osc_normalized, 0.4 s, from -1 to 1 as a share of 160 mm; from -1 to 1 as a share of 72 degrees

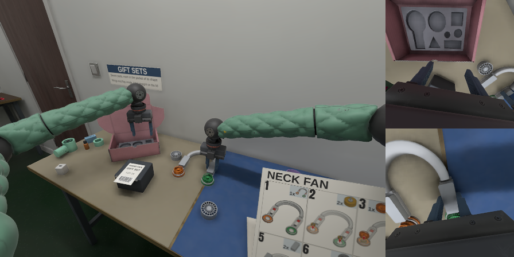R 743 190 28, 0 0 -100, 3 -100 0, 30. L 720 559 146, 0 0 -100, 45 -89 0, 76. Base. Camera 147 42 551, 82 34 -46, 38 -92 0

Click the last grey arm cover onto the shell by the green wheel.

[-0.003, -0.001, 0.015, 0.000, 0.000, 0.000, 0.19, -0.004, -0.001, 0.004, 0.000, 0.000, 0.000, -0.39, 0.000, 0.000, 0.000]
